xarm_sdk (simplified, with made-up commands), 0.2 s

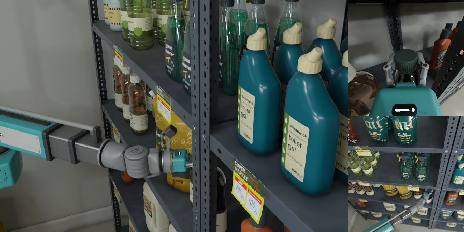R 621 -563 252, 89 -45 5, -45 -89 0, 40. Camera 195 -1419 828, 32 85 -42, 93 -37 -3
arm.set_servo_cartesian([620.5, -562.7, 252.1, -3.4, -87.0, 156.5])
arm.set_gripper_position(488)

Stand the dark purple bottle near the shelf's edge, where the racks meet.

arm.set_servo_cartesian([618.6, -562.8, 245.9, -15.2, -88.8, 167.8])
arm.set_gripper_position(376)
